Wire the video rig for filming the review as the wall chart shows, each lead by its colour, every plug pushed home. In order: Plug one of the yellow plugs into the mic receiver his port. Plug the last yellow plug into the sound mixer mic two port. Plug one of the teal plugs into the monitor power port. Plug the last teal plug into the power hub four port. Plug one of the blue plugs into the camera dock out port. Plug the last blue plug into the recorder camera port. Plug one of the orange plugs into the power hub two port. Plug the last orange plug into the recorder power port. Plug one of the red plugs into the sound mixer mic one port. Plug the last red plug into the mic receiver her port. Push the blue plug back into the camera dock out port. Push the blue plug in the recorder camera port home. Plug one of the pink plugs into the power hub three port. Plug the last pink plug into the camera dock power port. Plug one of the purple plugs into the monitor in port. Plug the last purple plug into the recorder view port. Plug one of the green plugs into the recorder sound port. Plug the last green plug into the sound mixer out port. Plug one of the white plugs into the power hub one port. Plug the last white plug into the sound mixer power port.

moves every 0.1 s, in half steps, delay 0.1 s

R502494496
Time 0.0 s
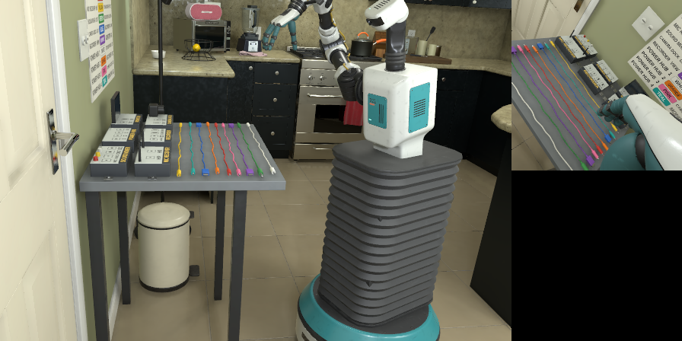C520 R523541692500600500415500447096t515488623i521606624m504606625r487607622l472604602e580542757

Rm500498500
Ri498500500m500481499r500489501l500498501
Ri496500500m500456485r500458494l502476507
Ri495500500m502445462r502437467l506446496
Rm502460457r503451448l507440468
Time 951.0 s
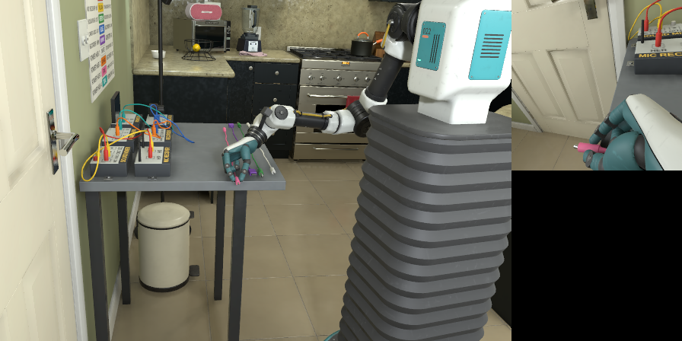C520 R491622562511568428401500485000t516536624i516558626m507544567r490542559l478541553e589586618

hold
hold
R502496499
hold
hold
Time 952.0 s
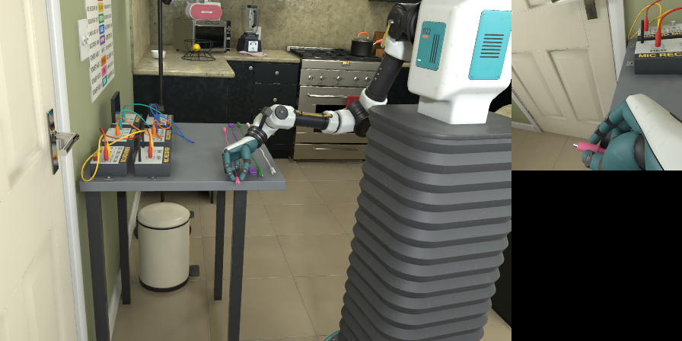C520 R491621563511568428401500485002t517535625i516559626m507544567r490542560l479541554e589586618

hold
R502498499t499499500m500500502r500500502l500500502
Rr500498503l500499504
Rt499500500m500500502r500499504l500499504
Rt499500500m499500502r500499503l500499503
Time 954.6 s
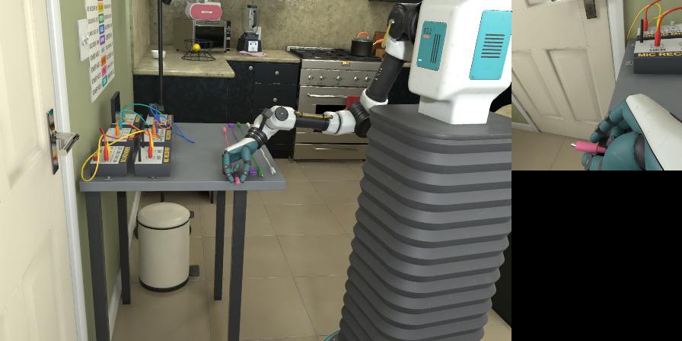C520 R491623563510569429401499486005t516532625i516562626m506544574r490540566l479539559e589586617

R499514496
R499514496t498500499l499501502
R499514496
hold
R499514496i499500500l498500502
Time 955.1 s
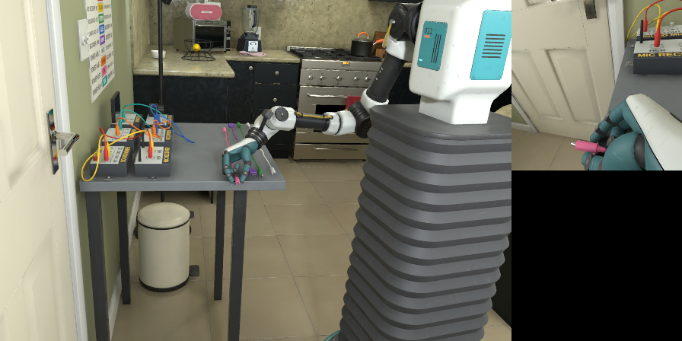C520 R491623563509570429401499486005t516532624i516561626m506544574r490540566l479539559e589587617

Rt497501500
hold
hold
R501514494t496501500
R500516493l498501502
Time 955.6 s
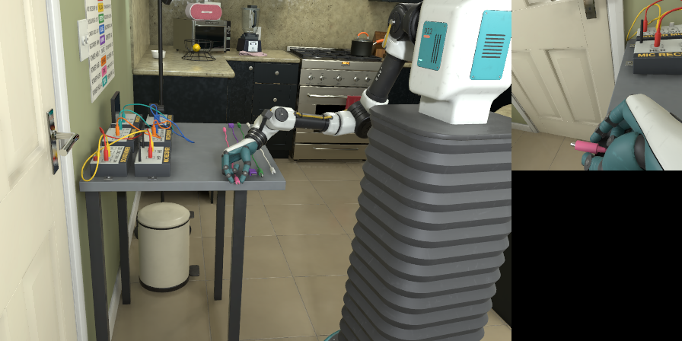C520 R491623563509570429401499486005t516532624i515561626m506544574r490540566l479539559e589587617

R501518492
R501520492t496502499
hold
hold
hold
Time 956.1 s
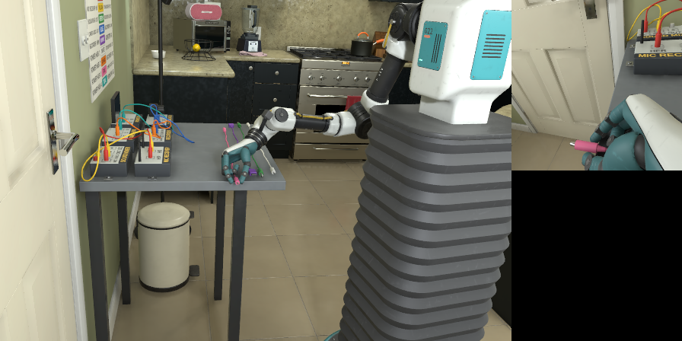C520 R490623562508571430401498486005t516532624i515561626m506544574r490540566l478539560e589587616

R501518492t498505500i500495500l501501500
R502518489t499505500i501495500
Rt499505500i501494500l501500500
Rt499503499
R506516491492496493500t500508497i501492497m500500499r500500499l499500500
R506512491t500513496i502487495m500500497r500500497l499500498
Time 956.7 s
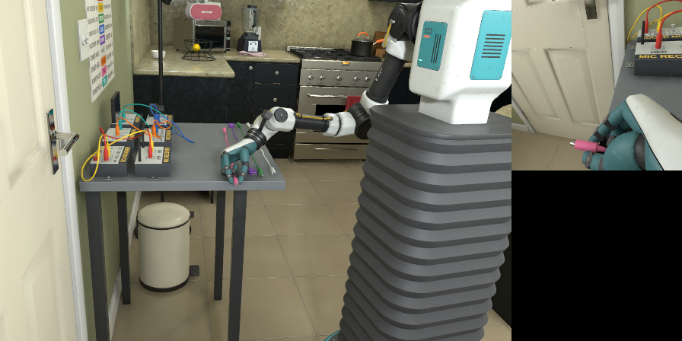C520 R490623562508571430401498486001t516534625i516557627m506544574r490540566l480539559e589587615

R506506491
R507502492t500512497m500500497r500500497l500500497
R505494494i501492497m500500497r500500497
R505488496i501494498m500500497l500501498
R503488498m500500497r499500497l500500498
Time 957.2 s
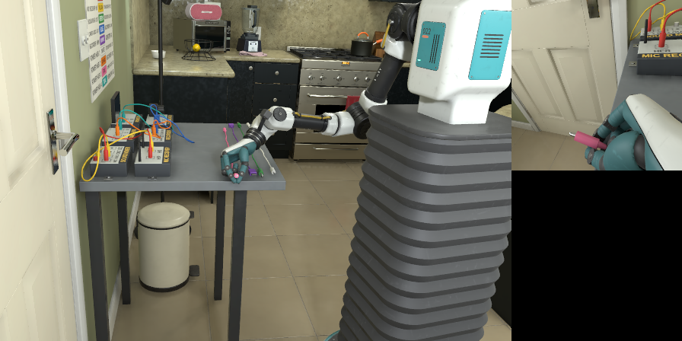C520 R490623561511570429401499485000t515540624i517551624m506544570r491540562l480539555e588587616

Rt501505498i501495498m500500497l500500498
R500496497t500502499i500498499m500500497r500501498l500501498
Ri500499500l500501500
Rm500500501r500502500l500501501
hold
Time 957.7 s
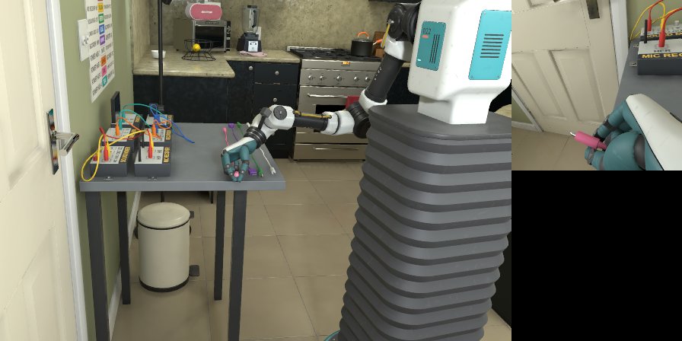C520 R491622561511568428401500485000t515540623i517552625m506544565r490541559l479540553e588587616

Rt500492501i499509501m500500505r500499504l500499504
R502500499i499510500r500499503l500499503
R502502499t500493501
R500504497m500500502r500500502l500500502
R500504497m500500502
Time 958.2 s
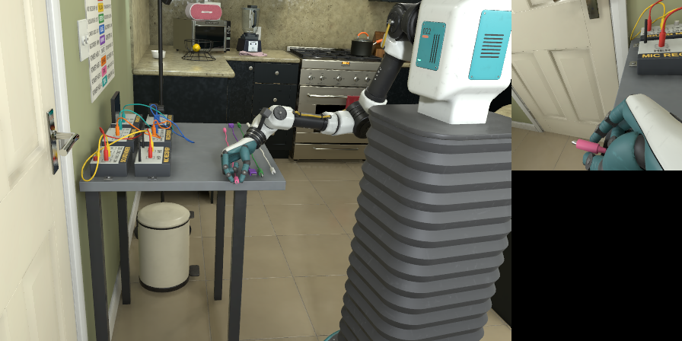C520 R491622561511568428401500485005t515532624i516561625m506544570r490541562l479539556e588587616

Rm500500502r500500502l500500502
Rm500500502r500500502l500500503
hold
Rm500500501r500500502l500500503
hold
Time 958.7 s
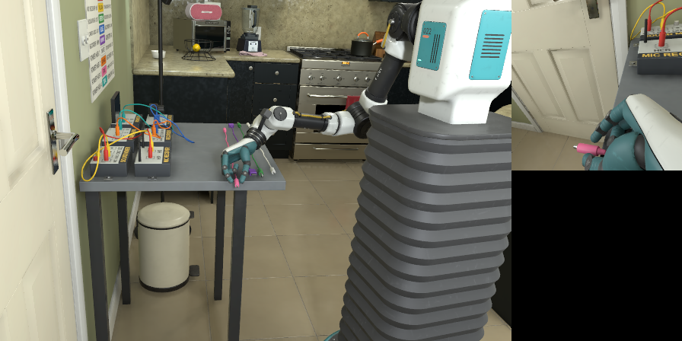C520 R491622561511569428401500485007t515532625i516562625m507544573r491540565l479539559e588587616

hold
hold
R503504498l500501501
R503506498
R503508498l499501500
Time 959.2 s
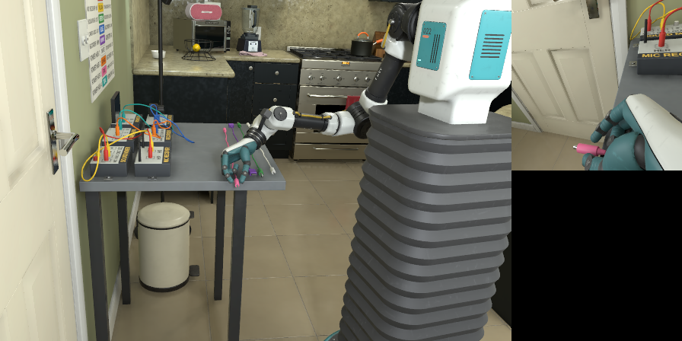C520 R491622561511569428401499485007t515532625i516562625m507544574r491541566l479539561e588587616

hold
hold
hold
Rt500506500i500497501
Rl500500499
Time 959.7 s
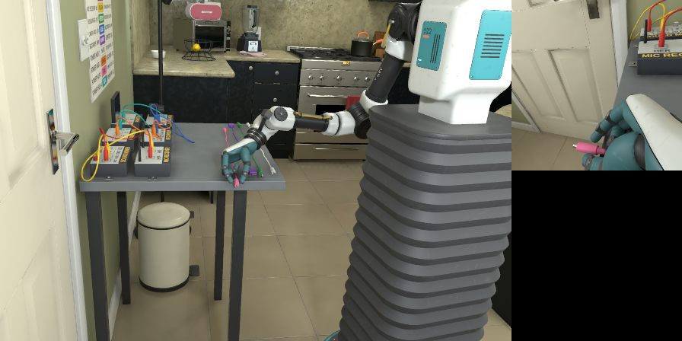C520 R491623561510570429401499485007t515532625i516562625m507544574r491540566l479539560e589587616

Rt500506500i500495500
Rt500501500i501494500
Rt501508497i502490497r499500499
Rt501517494i503483494m500500497r499500497l499500498
Rt502524491i504477490l500500497
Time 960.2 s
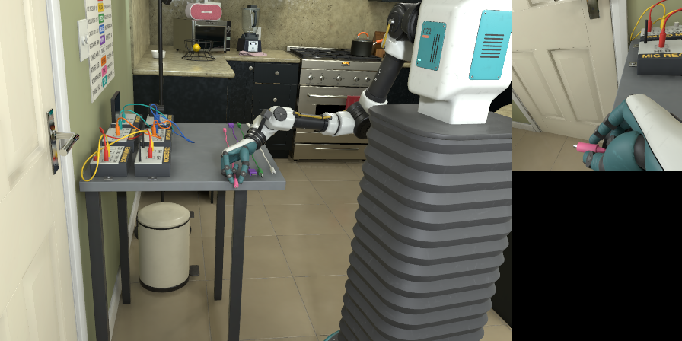C520 R490623561510570429401499485001t515535625i516558626m507544574r490540566l480539559e588587616

Rm500500497r500500497
Rm500500497r500500497l500501498
Rm500500497r500500497l500500498
Rm500500497r500500497l500500498
Rm500500497r500500497l500501498
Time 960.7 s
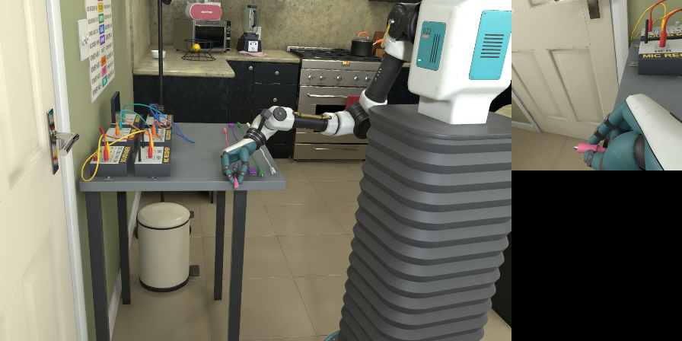C520 R490623561511569429401499484000t515537625i516557626m507544569r490540562l479540555e588587616

hold
R504502499m500500497r500501497l500501498
R504498499
R503492498
R503486498m500501498r500501499l500501499
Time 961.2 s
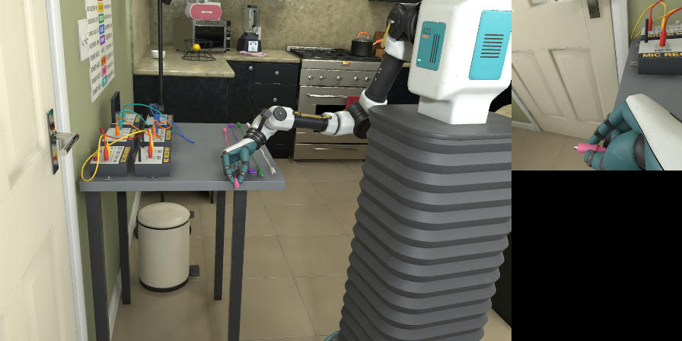C520 R491622561511569428401500484000t514537625i516557626m507544564r490541557l479541552e588587616

R502480499t502518494i503483494
R502480499t502512496i502489496
Rr499501499
hold
Rr499501499
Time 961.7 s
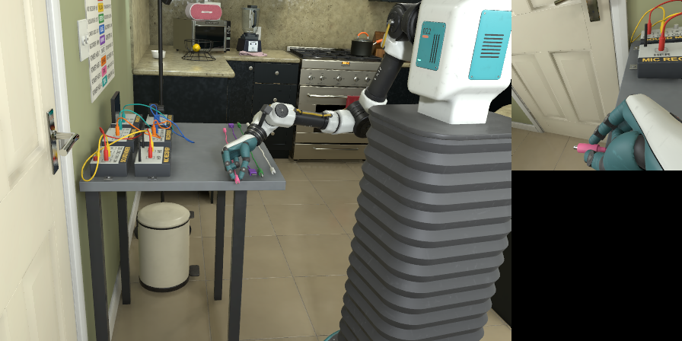C520 R491619561511568428401500485000t514537625i516558626m507545563r490542556l479542551e588586617

hold
R500496497
R500478500507500502500
R498454504514500505500
R498434507522498506500
R496428508525498506500i502487496r500501500l500499500
R495430506528498507500t502515495i502485495
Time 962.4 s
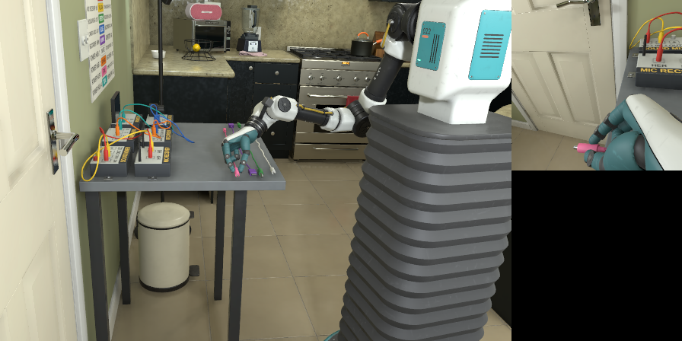C520 R490613562510574434401499484000t514537625i516558626m507545563r490542556l478542551e588586618

R495438506530496507500t502517495i502483494
R495444506532496509500t502519494i503481493
R495446506533496507500t503520493i504479492
R495448506533498507500t503522491i504477490
R495448506533498507500
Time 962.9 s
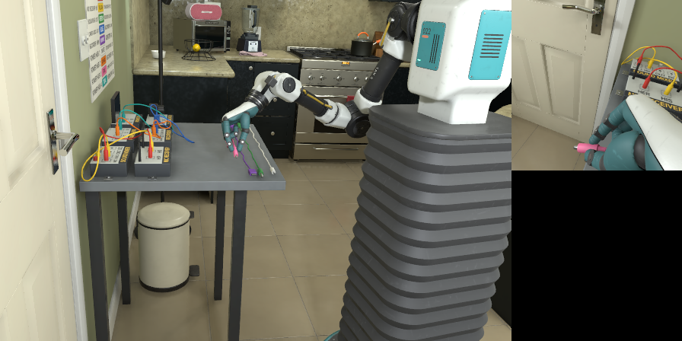C520 R489599565506589455402497481000t514537625i517558626m507545563r490543556l478542551e582586613

R495450506532496509500i500484492
R495450506532496509500i500485493
R498454507530496507500
R498456507529498505500
R498464504525498506500
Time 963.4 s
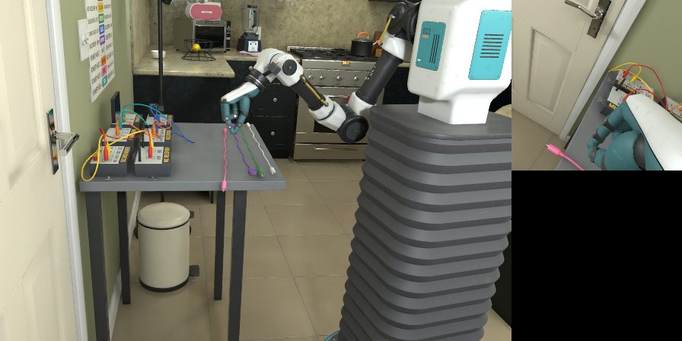C520 R487587568500598480403495478000t512543623i517551624m507545563r490543556l478542551e574587600

R498472501519498506500t505514494i503486493m500500499r500501499l500501499
R500484500t504505498i501495498m500501497r500501498l500501498
R500490500506500501500t503499500i499501500m500500499r500500499l500500499
Rm500499503r500499502l501499502
R502496499t502500500m500499505r500498504l501498503
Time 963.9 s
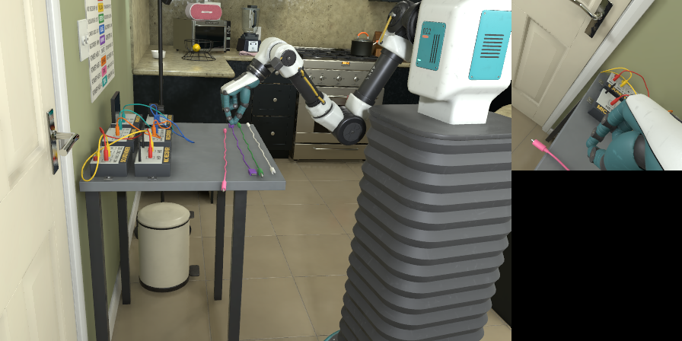C520 R486582570497600494403495476000t513542623i518553625m507545561r490543555l478542550e570586590

Rm500499505r500499504l501499504
R503498498t501499501i500500501m499499510r500498509l501498508 B501498501
B505490505
Rt501501501i500499501 B512477511
Rt501499500m500500502 B519464518
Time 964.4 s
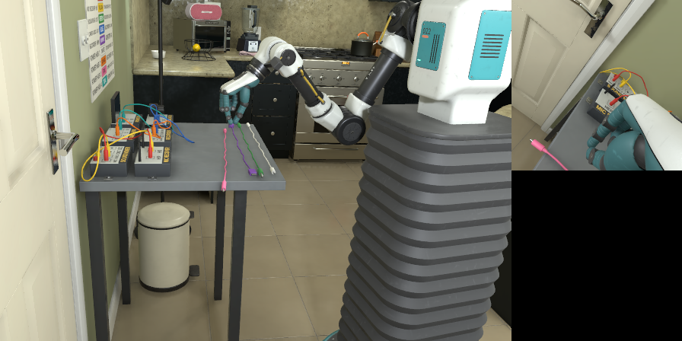C520 R486581570496600494403495476000t513540624i517554626m506543572r490540565l479539558e569586591

Rt502508497i501490496m500500499r500500499l500500499 B525454523
Rt503516493i503482492m501500497r500500497l500500497 B528448526
R497500500t503519492i503480491l501500497 B491518491
Ri504482492m500500497r500500497l501501497
Rt503517493i504483492m500500497r500500497l501501498
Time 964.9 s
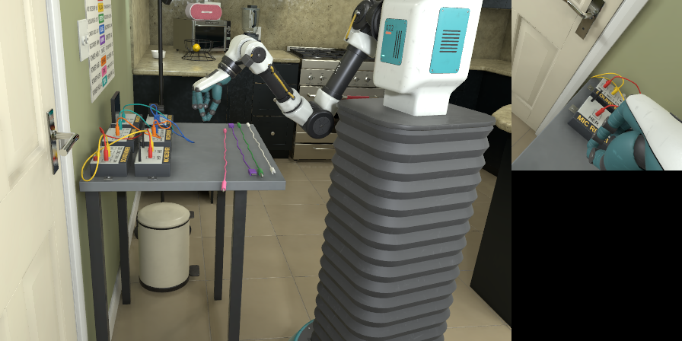C520 R464584579499600493405497470000t513542623i517550625m507543571r490540563l479539557e551586603

Rt504516492m500500497l500500498
R510496487i505484492m500500497r500500497l500500498
Rt504515492i504485492m500500497l500500498
Ri504485493m500500497r500501497l500501498
Rt504514493i504486493m500500497l500501498
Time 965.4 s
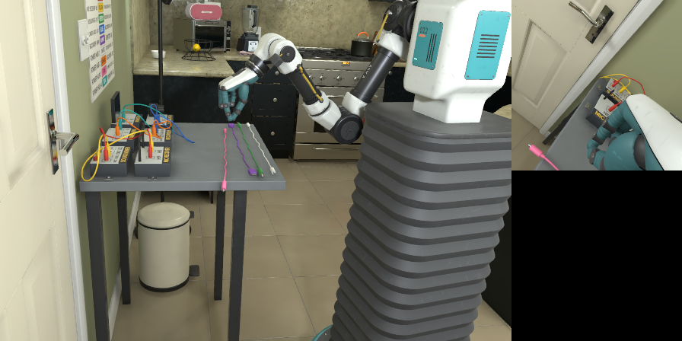C520 R484579568495600495404494474000t512542622i517550624m506544567r490540559l479540554e564586593

Rt503514493r500501498
Rt503513493i504488494m500501498r500501498l500501499
R514490485501500502500i505488494l500501499 B499502500
Rt503512494m500501499r500501499
R502496493i497495498r499501499
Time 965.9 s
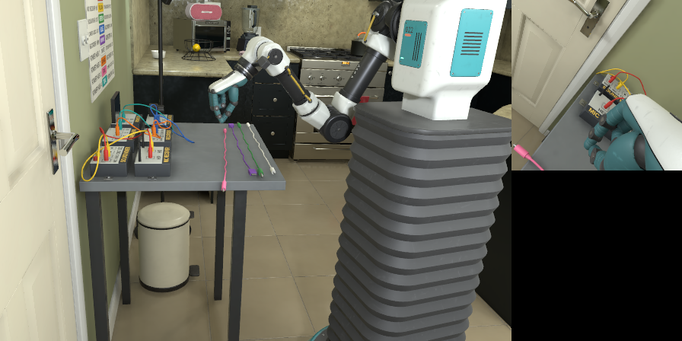C520 R478582573497600494404495474000t513547619i524545622m506544563r490542556l478541551e562586594

Rt502503498i498498499
Ri498498499
Rt502501499i498498499m500500499r500501500
Rt501493503i497505503m500501497r500501498l500501498
Rt501488505i497510505m500501499r500501499l500500499
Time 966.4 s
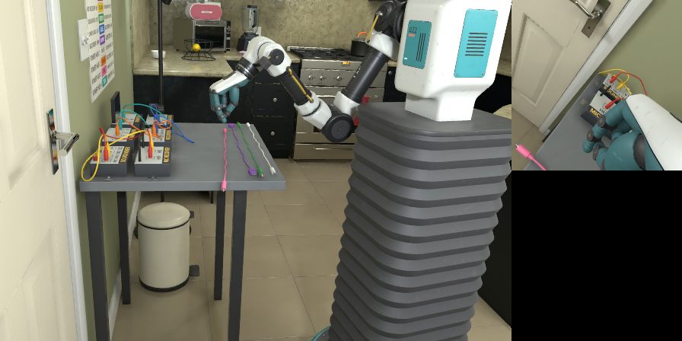C520 R479582573497600494404496474000t512550616i523544622m506545563r490543556l478542551e562586596

Rm500499503r500500502l501499502
R504498495t502492503i500506502r500498502l501498502
R504508492492504499500t501494502i500504501m500499505r500497503l501498502
R506518488482508496500t501490502i499510501m500500506r500498506l500499504
R507528482475510494500t501488502i498513500m500501507r500499505l500499507
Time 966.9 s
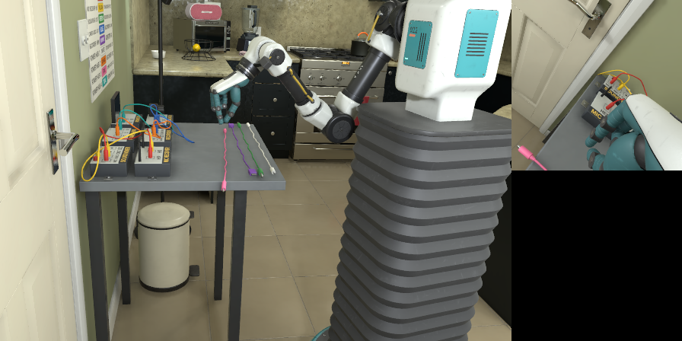C520 R479583571497600493403495475000t513538621i520554627m506544565r490541557l478540552e563586595

R509532476470512493500i498511499m500500506l501499506
R509536473467514493500t500496501i498506499m500499505r500500502
R510540470464514492500t501500501i498501500r500500502
R510542470464514492500i498499500r500500502l500500501
R509548473464514492500r500500502
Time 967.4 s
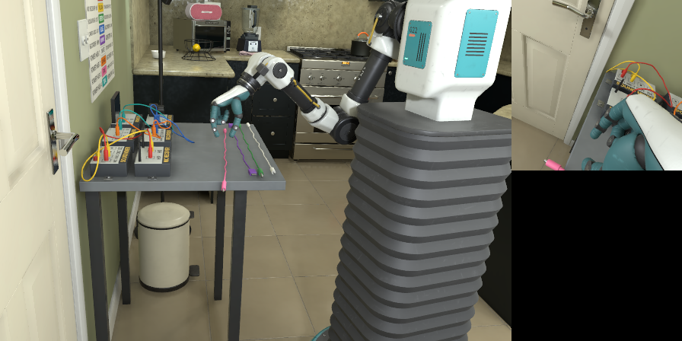C520 R481591565501595468401497486014t514526624i517567626m506543574r490540563l479539559e570589601

R509564476467514493500t500501500i499499499r500500502
R509582478472512493500
R507588482482508496500t500501500i499500500
R503582490492504499500
R502564496
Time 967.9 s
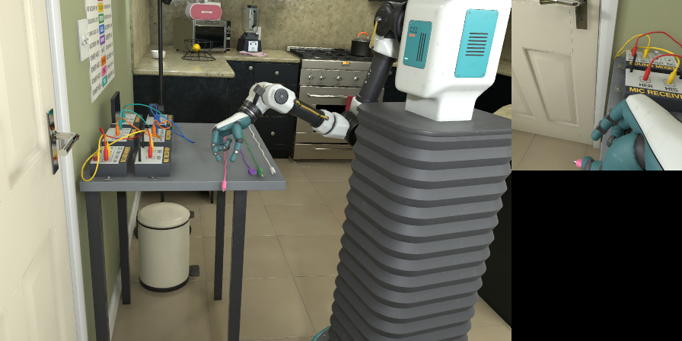C520 R483608559502583445400501497012t515528624i516566626m507543575r490540566l479539560e581591604

R502550499
R502526499
hold
hold
hold
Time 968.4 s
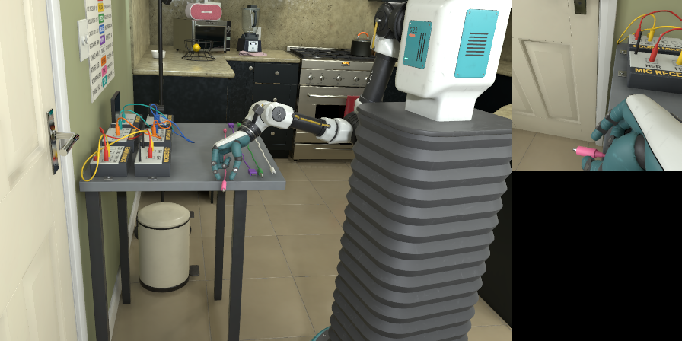C520 R483619559502583444400501497012t515528624i515566626m507543575r490540566l479539560e584592603

hold
hold
R500494497
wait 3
R500506497
R499514496
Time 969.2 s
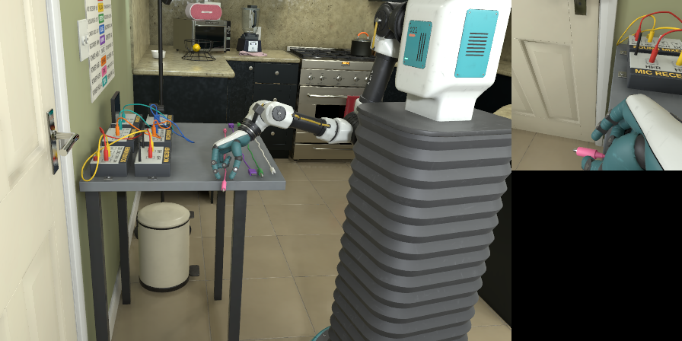C520 R483619558502583444400501497012t515528624i515566626m507543575r490540566l479539560e584592603

R501518494
R501516494
R499512496
R500510497
R500508497
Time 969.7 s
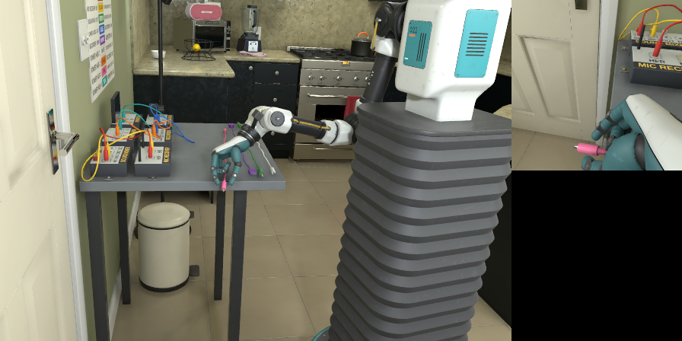C520 R482623558502583444400501497012t515528624i515566626m507543575r490540566l479539560e584592602

R502508499
hold
R502500499
hold
Ri500499499
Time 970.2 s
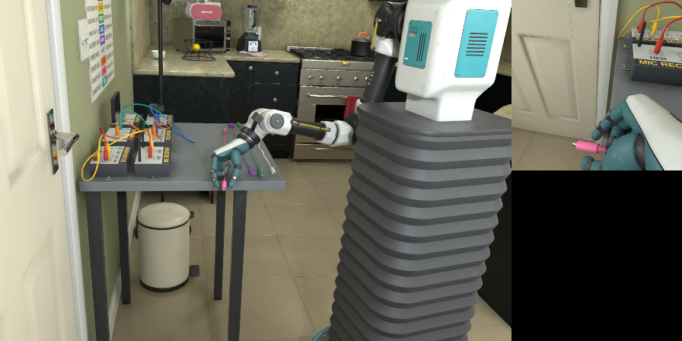C520 R482625558502583444400501497012t515528624i515566626m507543575r490540566l479539560e584592602

hold
Rt500504500i500493499
Ri500496500
R500496497t500504500i500496500
Rt500504500i500496500
Rt500504500
